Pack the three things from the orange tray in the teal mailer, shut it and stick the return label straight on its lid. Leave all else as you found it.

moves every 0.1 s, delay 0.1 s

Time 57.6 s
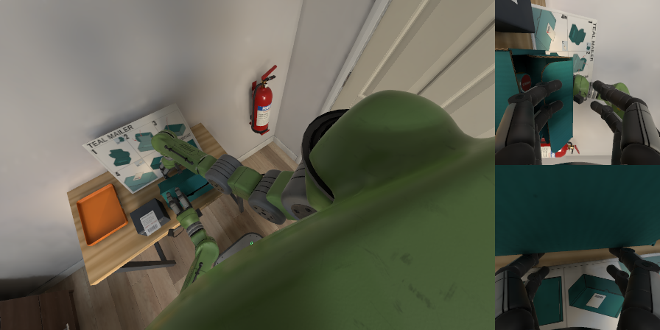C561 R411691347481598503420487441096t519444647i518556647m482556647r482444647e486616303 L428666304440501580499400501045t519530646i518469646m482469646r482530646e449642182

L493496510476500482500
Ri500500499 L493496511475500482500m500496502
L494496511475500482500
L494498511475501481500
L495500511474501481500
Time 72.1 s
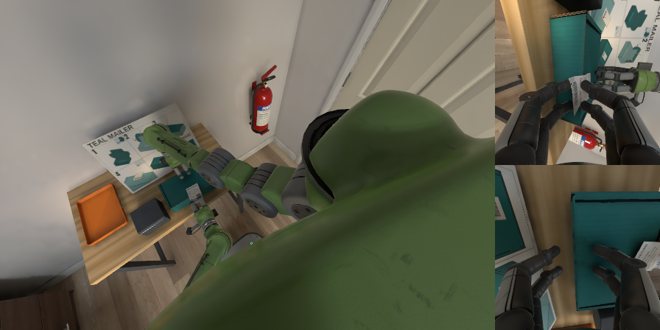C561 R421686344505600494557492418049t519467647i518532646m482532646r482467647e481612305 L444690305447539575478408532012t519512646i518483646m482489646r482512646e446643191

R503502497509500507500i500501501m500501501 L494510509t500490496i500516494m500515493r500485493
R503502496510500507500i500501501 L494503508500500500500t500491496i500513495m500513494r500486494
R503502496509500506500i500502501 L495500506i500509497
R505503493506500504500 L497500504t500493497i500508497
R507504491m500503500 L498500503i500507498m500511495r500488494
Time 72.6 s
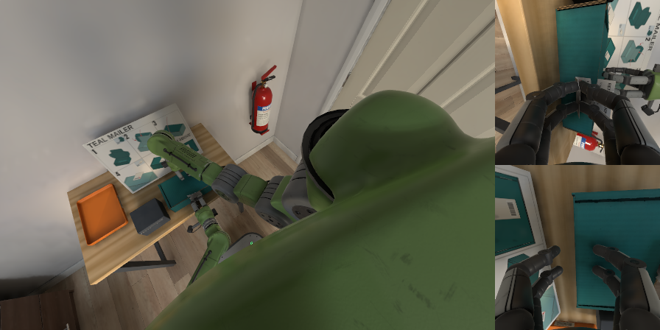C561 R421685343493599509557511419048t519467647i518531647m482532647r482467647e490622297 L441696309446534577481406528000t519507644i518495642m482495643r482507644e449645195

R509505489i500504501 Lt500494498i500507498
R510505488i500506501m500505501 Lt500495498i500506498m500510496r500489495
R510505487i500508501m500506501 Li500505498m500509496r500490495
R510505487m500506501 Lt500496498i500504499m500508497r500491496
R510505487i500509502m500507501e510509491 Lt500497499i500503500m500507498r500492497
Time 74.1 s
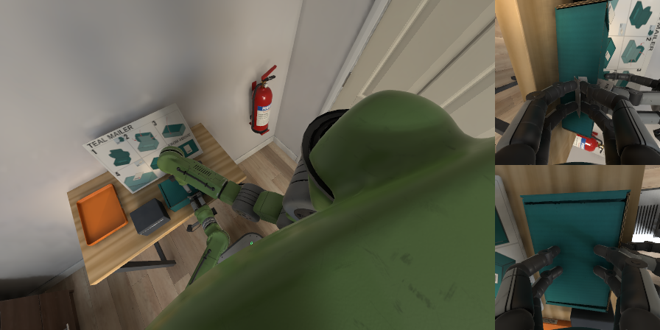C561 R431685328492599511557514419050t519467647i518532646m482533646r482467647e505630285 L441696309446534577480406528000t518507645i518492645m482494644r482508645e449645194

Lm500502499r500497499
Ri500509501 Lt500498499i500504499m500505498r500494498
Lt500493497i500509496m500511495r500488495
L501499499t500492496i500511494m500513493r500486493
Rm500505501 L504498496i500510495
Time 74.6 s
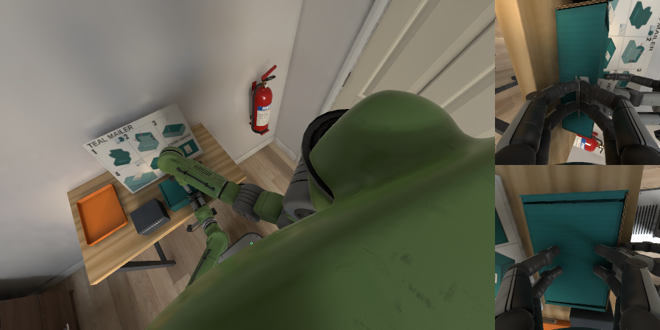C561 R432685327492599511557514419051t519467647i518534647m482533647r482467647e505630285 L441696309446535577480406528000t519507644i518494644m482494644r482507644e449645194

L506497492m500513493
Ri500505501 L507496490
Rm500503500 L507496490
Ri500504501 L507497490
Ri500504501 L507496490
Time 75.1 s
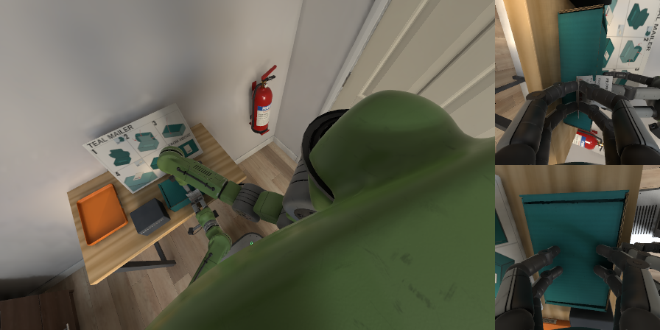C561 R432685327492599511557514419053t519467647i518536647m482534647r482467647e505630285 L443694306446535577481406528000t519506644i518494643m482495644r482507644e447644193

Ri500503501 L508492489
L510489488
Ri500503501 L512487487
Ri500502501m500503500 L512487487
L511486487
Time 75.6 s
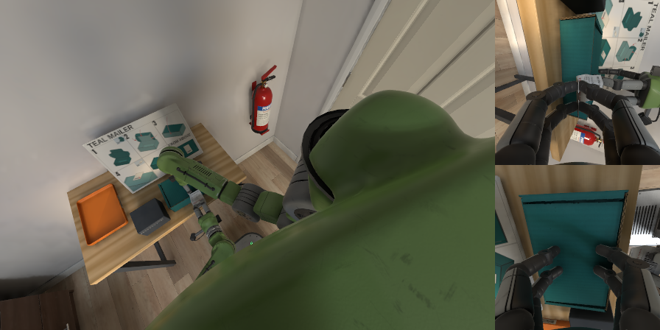C561 R432685327492599511557513419053t519467647i518535647m482534647r482467647e505630285 L448690300446535577481406529000t519506644i518494643m482495644r482507644e442643190

Ri500501501 L510487488
Rm500502501 L507492493
L503497498
Ri500501502
hold
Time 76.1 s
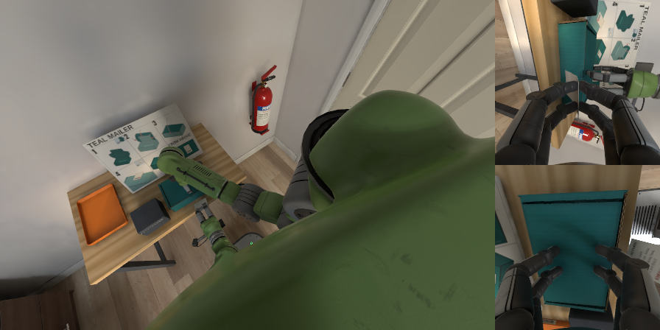C561 R432685327492599511557513419052t519467647i518535646m482534646r482467647e505630286 L452685295446534577480406528000t519506644i518494643m482495644r482507644e438641190

Ri500500502
Ri500500501
R501499500 L499493502
R500487502m500501500 L497480506500499500500
R496477511499500500500 L494473512499499500500
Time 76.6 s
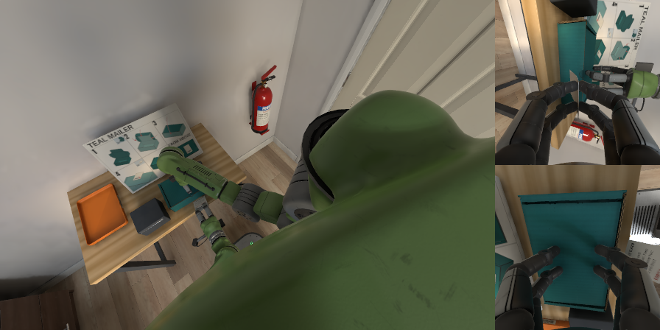C561 R432685327493599511557513419051t519467647i518534647m482534647r482467647e505630286 L452684295446534577481406528000t519506644i518494643m482495644r482507644e438641190

R491475524496501498500i500499499m500498499 L491473518499499500500
R488480534494501496500 L486481524499499501500
R486483539493500495500i500499499m500499500 L482491529499498501500
R485485540493500495500 L479498532
R484484541493501495500 L479500534499499500500
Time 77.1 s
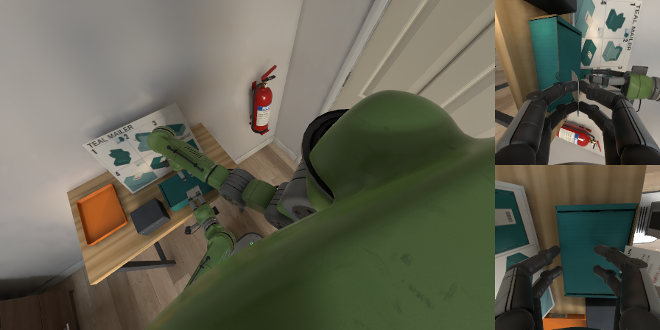C561 R427675340498600503557504418051t519467647i518533647m482533646r482467647e493620296 L445674306444536575480407530000t519506644i518494643m482495644r482507644e445642191

R489487531495501496500 L479501533499499500500
R495492514 L479501532
L484501524500499500500
R502498498 L494500511
hold
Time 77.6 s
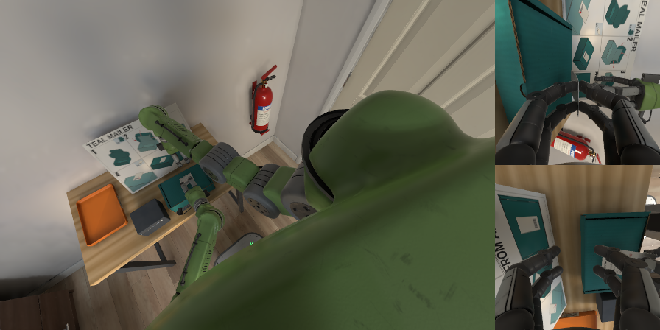C561 R423671351503600495556494418050t519467647i518533647m482533647r482467647e483608307 L434674321443537573479407531000t519506644i518494643m482495644r482507644e454644200

L501500499
hold
hold
hold
R500500499 L502500499
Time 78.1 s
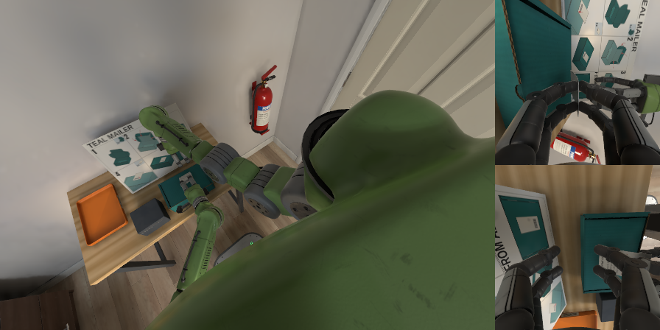C561 R423670352503600496556495417050t519467647i518533647m482533647r482467647e483608308 L434674323443537573479407531000t519506644i518494643m482495644r482507644e454644202

L503500499r500486493
hold
hold
hold
R496514489498500499500 L500506500499502500500
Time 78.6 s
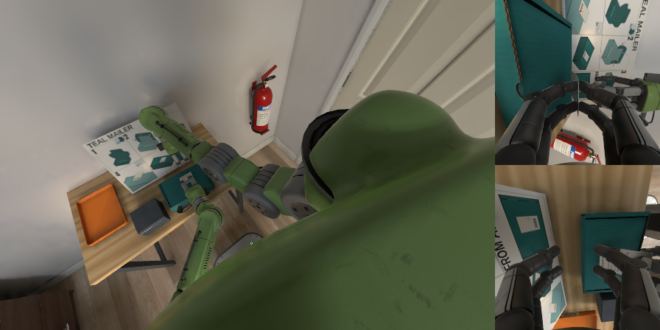C561 R423671352503600496556495417050t519467647i518533647m482533647r482467647e483608308 L434675323443537573479407531000t519506644i518494643m482495644r482506644e454644202

R492528479496500498500 L500512501499503499500
R495531479 L500512501496502497500
R499524486 L500508501493501495500
R503519491 L499505501490500494500
R503514494 L500503501488500493500
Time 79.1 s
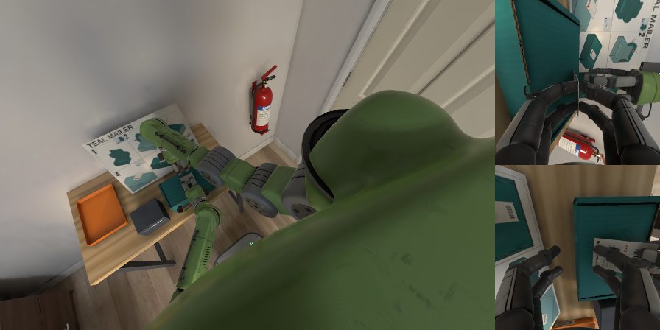C561 R421682344505600492556490418050t519467647i518533647m482533647r482467647e481611306 L434679323446543572477410537000t519506644i518494643m482495644r482506644e454644202

R503511497 L501500501492500495500
R502509499
Rm500499500 L501500499i500509496
R502505499
R502505499500500500500 Lt500494498
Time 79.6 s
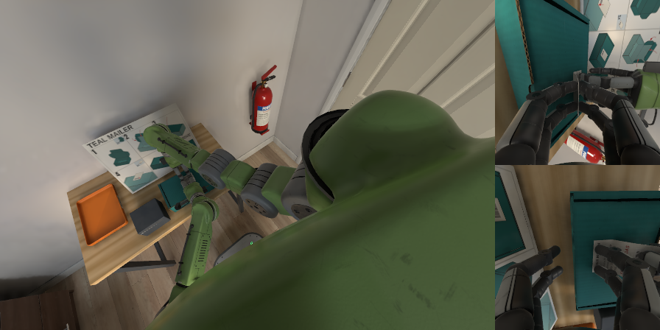C561 R420686343505600492556491418052t519467647i518534646m482535647r482467647e481612306 L434681324449554567471416546000t519506644i518494643m482495644r482506644e455644205

Ri500498501m500497500
hold
Ri500497501 Lt500496498i500507497m500510496r500489495
Rm500497500 Lt500499499i500503499m500503498r500496498
Rm500496500 Lt500501500i500499500m500499500r500501500
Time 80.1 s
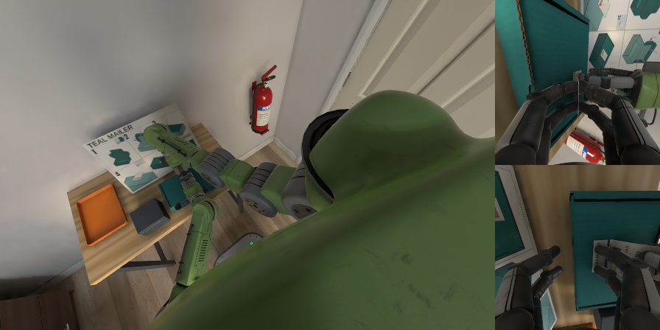C561 R421687343506599491556490418052t519467647i518534646m482534646r482467647e480612306 L434681324449554567471416546000t519506644i518494643m482495644r482506644e455644206

Lt500501500i500499500m500499500r500501500
Ri500497501 Lt500502500i500498500m500498500r500502500
Lt500502500i500498500m500498500r500503500
Rm500496500 Lt500502500
hold
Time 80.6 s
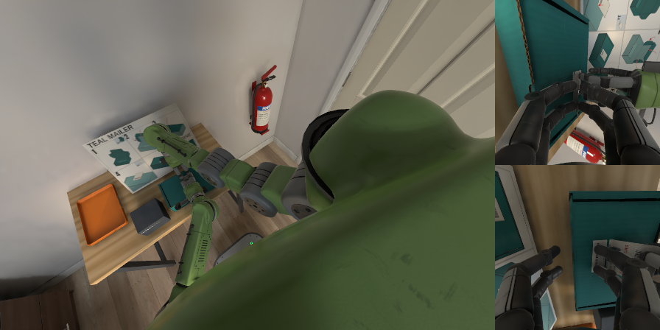C561 R421686344506599491556490418051t519467647i518533647m482533646r482467647e480612307 L434681324449554567471416546001t519509645i518492644m482492644r482509644e455644206

Lt500502500m500498499r500502500
L501497500499500500500t500508501i500493501m500490501r500507501
L501494499t500505501i500495501m500492501r500504501
L502493498t500509501i500490502m500486501r500509501
Ri500497500 L503495497t500508501i500490502m500487501r500509501
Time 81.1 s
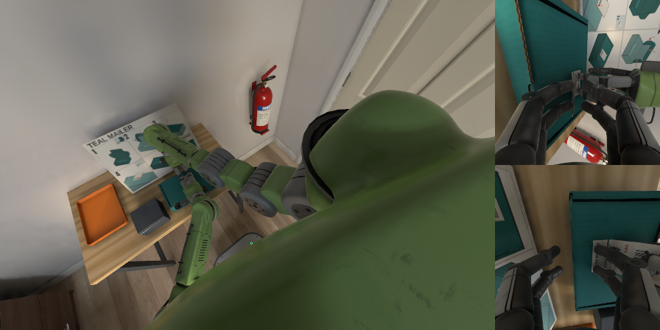C561 R421686344506599491556490418051t519467647i518533647m482533647r482467647e480612307 L434680324449555566471417547013t519515645i518486645m482483646r482514645e455644206

L503496498t500507501m500489500r500508501
Li500495501m500493500r500505501
Lt500502500m500497499
Ri500496501 Lm500500499
Lt500503500i500497500m500500499r500503500
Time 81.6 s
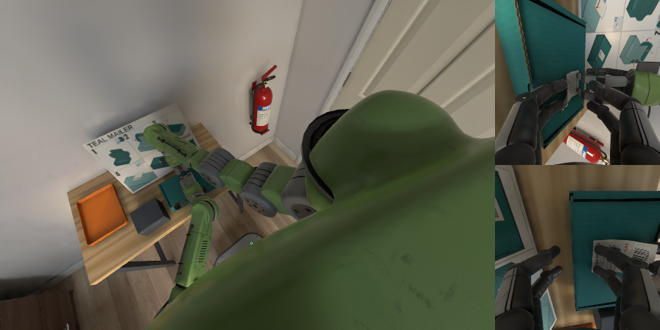C561 R421686343506599491556489418051t519467647i518534646m482533646r482467647e480612306 L434678323449555566471416547031t519524647i518477647m482469647r482524647e455644205

R502506499 L502499498m500501499
R502508499 L503498498m500501499
L504497496501500500500m500502499
Ri500495500 L505497494502500500500m500503499
R502508499 L505498495m500504499
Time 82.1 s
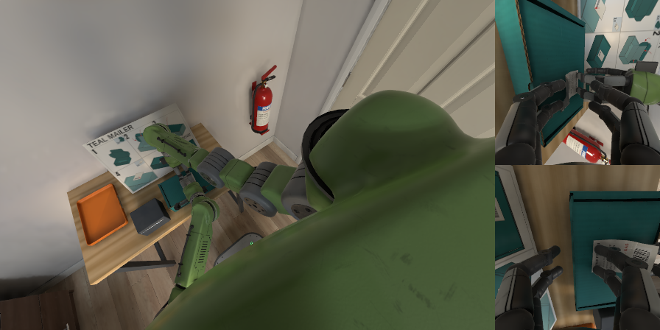C561 R421687344506599491556489418051t519467647i518534647m482533646r482467647e480611307 L434678323448554567471416546036t519527647i518474647m482470647r482526647e454644205

R502508499
L504498498500501500500
Rm500497501 Lm500501500
Ri500495501
hold
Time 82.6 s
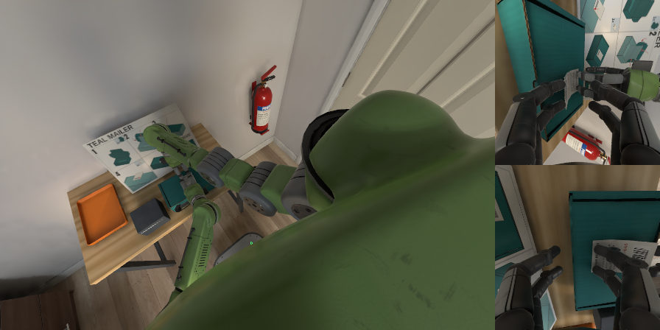C561 R420687344506599491556489418050t519467647i518533646m482532646r482467647e479611307 L435677321449553568472415545037t519527647i518474647m482473646r482526647e453643204

Rm500498501
hold
L499500501
hold
hold
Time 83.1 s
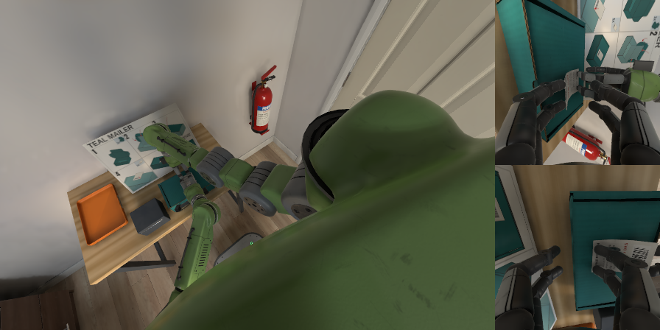C561 R420686344506599491556489418051t519467647i518533647m482532647r482467647e479611307 L435677321449553568472415545037t519527647i518474647m482474646r482526647e454643203

hold
Rm500499501 L504498494502500501500
L509498486503500502500
Ri500494500m500499500 L515501475504501501500
L518505469504501500500t500497500i500503500m500502501r500497500
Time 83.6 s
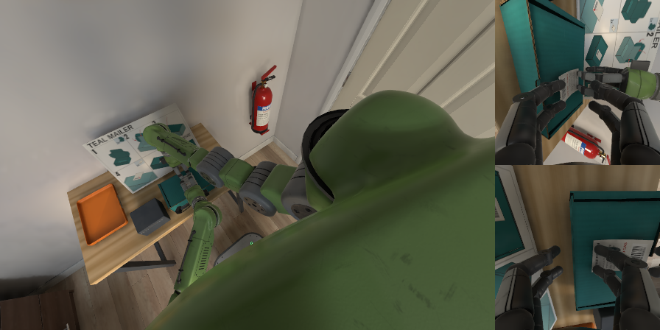C561 R420686344506599491556489418051t519467647i518534647m482533647r482467647e479611307 L437677319448551569473414543037t519527647i518474647m482474646r482527647e453643201

R502507499 L518510466505502500500t500492500i500509500m500507501r500492500
R502505499 L516514470505502501500t500488500i500512500m500511500r500488500
L509522482506501502500t500488500i500512500m500513500r500488500
L503529495506500504500t500497499i500504499m500505499r500496499
R501503500504500503500 L499533503506500505500t500493497i500511496m500511496r500490496
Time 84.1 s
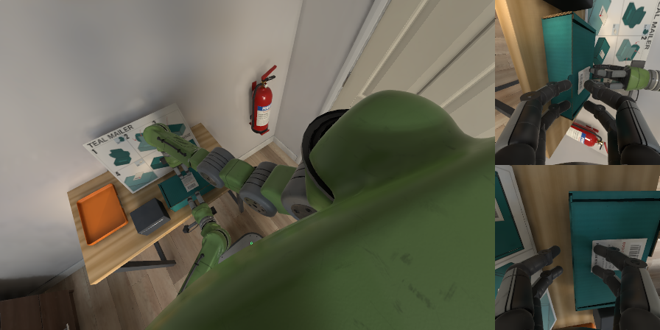C561 R421686344506599491556489418050t519467647i518532647m482532646r482467647e480612307 L445682305449544574475410536014t519515647i518484647m482483647r482516647e446642189

R502502499508500506500m500501501 L498531505506500504500t500498500i500503500m500503500r500497500
R503502498510500507500 L495522508504500502500t500496499i500506498m500506498r500494498
R503502498510500507500 L493513510t500493498i500510496m500510496r500490496
R503502498510500507500 L493506510t500501500i500500501m500500501r500501500
R503502497509500507500 L495502507t500498499i500504499m500504499r500497499
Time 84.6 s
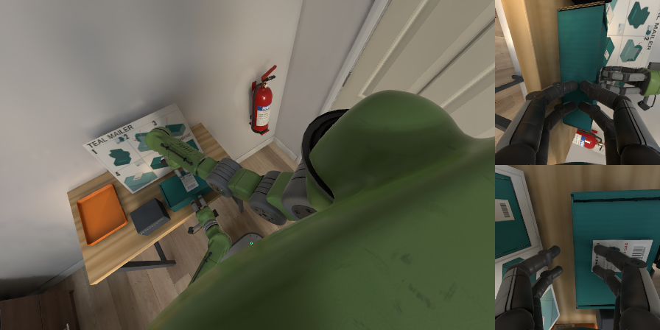C561 R420685344498600503556503417050t519467647i518533647m482533647r482467647e486619301 L442695308447534577481406528000t519509645i518494644m482493644r482507644e448644194

R505503495506500505500 Lt500503502i500495503m500496503r500504503
R507504491i500498500m500501500 L500499501t500500501i500501500m500501500r500500501
R509505489i500501500 Lt500496499i500506497m500507497r500494498
R510504487i500504500m500505501 Lt500501501i500497501m500497501r500502501
R511504486i500507501m500507501
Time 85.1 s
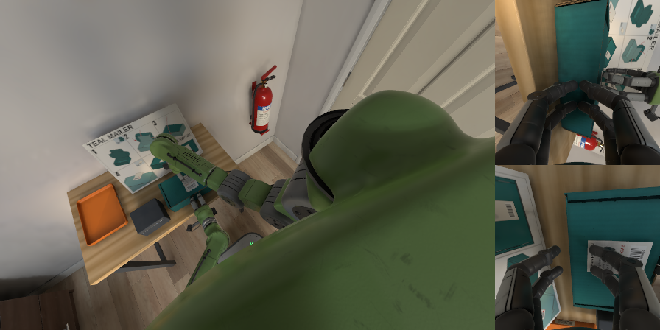C561 R423685341491599511556514418042t519467647i518525646m482528646r482467647e494625294 L441696309447535577480406529000t519509646i518494645m482494645r482508645e449644194

R510504486i500508501m500508502
R510504487i500508501m500509502 Li500497501
R510504488i500508501m500509502
R510505487i500509502m500510502
R510505487i500508502m500511502
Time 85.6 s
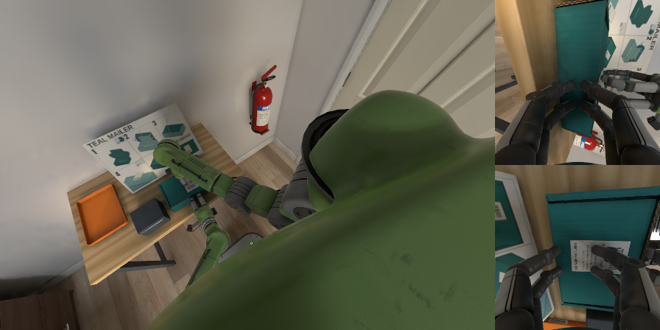C561 R427685335491599511556514418047t519467647i518529646m482529646r482467647e499628290 L441695309447535577480406529005t519510647i518489647m482489647r482511646e449644194

R510505487i500508502 Lt499501500
R511505487m500510501
R511506487
R510506488i500507501
R507506491i500508501
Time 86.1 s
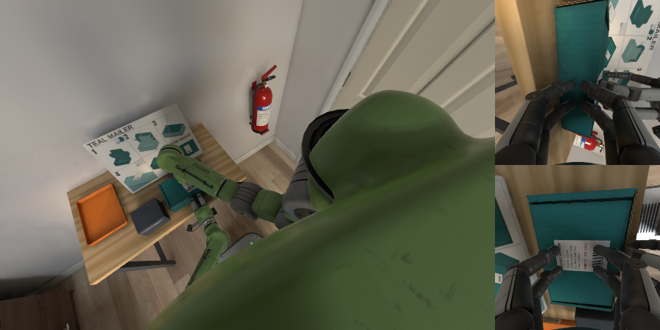C561 R430685329491599511556514418049t519467647i518532646m482534647r482467647e504630286 L441696309447535577480406529005t518511646i518489647m482489647r482511646e449644194

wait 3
Rm500506501
Rm500505501 Lt501501500
L501499499
Rm500504501
hold
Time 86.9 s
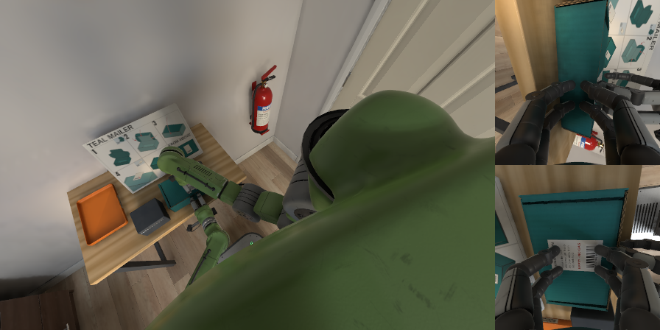C561 R431685327491599511556514418051t519467647i518534646m482535647r482467647e505630285 L441695309447535577480406529006t519511646i518489647m482489647r482511646e449644194

Rm500503501 L501500500t500499500
hold
R503503498m500502501
R503490499 L502500498
R504474501m500502501 L504498494t500503500i500497500m500497500r500503500
R513462508i500499500m500499500 L506492485t500509500i500491500m500491500r500509500
R526461513i500495499m500497499e510496502 L505486476t500514500i500486500m500486500r500514500
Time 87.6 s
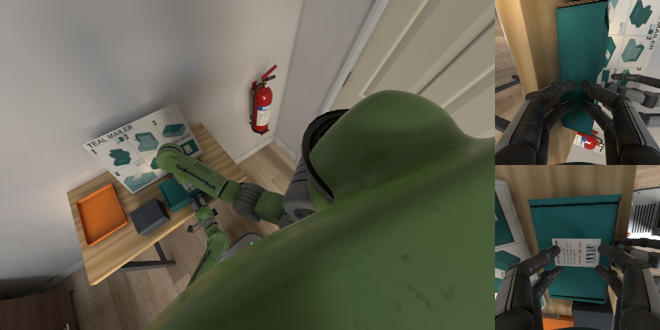C561 R433678327491599511556514418057t519467647i518539647m482537647r482467647e506629285 L442695307447535577480406529009t519512646i518488647m482488647r482512646e449644193

R536464518i500494499 L499483470t500514500i500486500m500486500r500514500
R538468519 L491482466
R526481513500500499500m500499500 L484481464
R511493505m500499500 L483482466
L488489479
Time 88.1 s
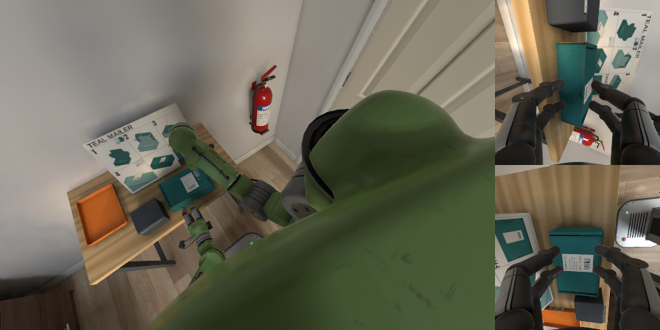C561 R447664335491599511556514418051t519467647i518533646m482534647r482467647e512627286 L438686291447535577480406529039t519528646i518473647m482473647r482527647e440639180

R500500500 L495496492
hold
hold
hold
hold
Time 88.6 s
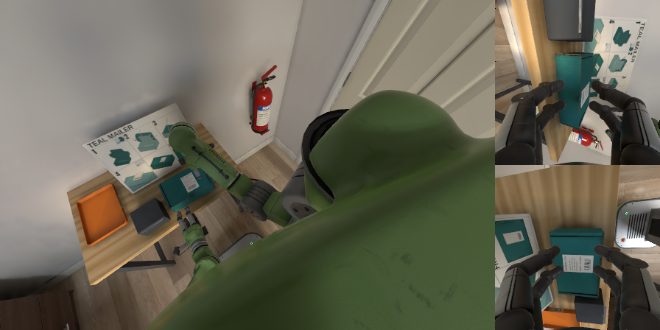C561 R447664335492599511556514418051t519467647i518533646m482533647r482467647e512627286 L436684288447535577480406529040t519528646i518472647m482472647r482528647e438636174

R502499499
hold
hold
hold
hold
